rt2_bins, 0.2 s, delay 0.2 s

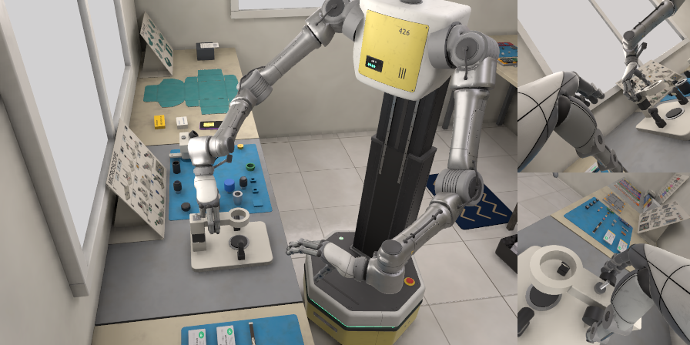R 719 -197 891, -1 1 -100, 60 80 0, 92, tips 10 -3 134, 27 105 136, 8 105 135, -11 46 62. L 672 157 927, 30 -68 -67, -27 61 -74, 104, tips 9 10 133, 25 -112 135, 6 -113 135, -11 -113 131. Base. Camera 1396 696 1891, -57 -57 -59, -71 70 1

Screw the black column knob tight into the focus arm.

0 127 123 152 128 128 123 21 128 129 128 128 128 128 128 128 128 128 128 129 128 128 128 128 128 128 0 128 128 128 128 128 128 128 128 128 128 128 128 128 128 128
